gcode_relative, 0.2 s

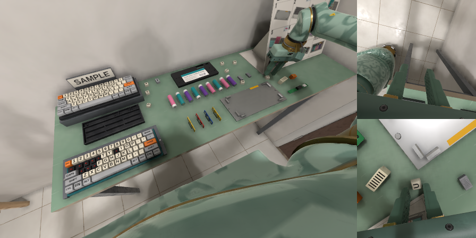R 450 -620 32, 0 0 -100, 40 92 0, 23. L 340 452 121, 0 0 -100, 100 1 0, 30. Base. Head -24 60. Camera 178 -27 440, 46 -20 -87, -40 -92 0

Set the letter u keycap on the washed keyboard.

T1 G91 G1 X0.6 Y0.7 Z-13.4
